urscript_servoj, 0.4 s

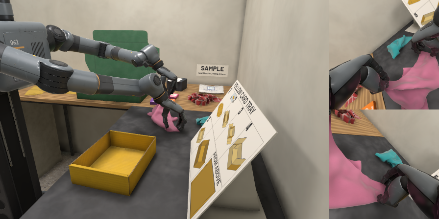R joints 72 13 -80 57 48 -52 57, 696 92 26, -4 -1 -100, 96 27 -4, 34, tips 17 22 124, 26 72 125, 6 72 124, -15 72 121. L joints 41 66 -46 104 49 -61 47, 649 275 120, 0 -1 -100, -100 2 0, 0, tips 16 -36 122, 23 -46 123, 6 -49 124, -13 -48 121. Torso joints 633. Base. Camera 803 -809 444, -15 92 -35, 99 16 1
servoj([1.2507, 0.2188, -1.3927, 0.9892, 0.8343, -0.8993, 0.9865]) # right
rq_move(166) # right
set_thumb([0.017, 0.022, 0.124]) # right
set_index([0.026, 0.072, 0.125]) # right
set_middle([0.006, 0.072, 0.124]) # right
set_ring([-0.015, 0.072, 0.121]) # right
servoj([0.7159, 1.1561, -0.8016, 1.8180, 0.8502, -1.0626, 0.8283]) # left
rq_move(255) # left
set_thumb([0.016, -0.036, 0.122]) # left
set_index([0.023, -0.046, 0.123]) # left
set_middle([0.006, -0.049, 0.124]) # left
set_ring([-0.013, -0.048, 0.121]) # left
set_torso([0.633])
set_base([0.000, 0.000, 0.0000])

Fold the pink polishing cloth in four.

servoj([1.2393, 0.2074, -1.3985, 0.9704, 0.8246, -0.8846, 0.9876]) # right
rq_move(165) # right
set_thumb([0.016, 0.022, 0.124]) # right
set_middle([0.006, 0.073, 0.124]) # right
rq_move(254) # left
set_thumb([0.018, -0.045, 0.120]) # left
set_index([0.023, -0.041, 0.121]) # left
set_middle([0.006, -0.047, 0.123]) # left
set_ring([-0.013, -0.049, 0.121]) # left
set_base([0.000, 0.000, 0.0001])
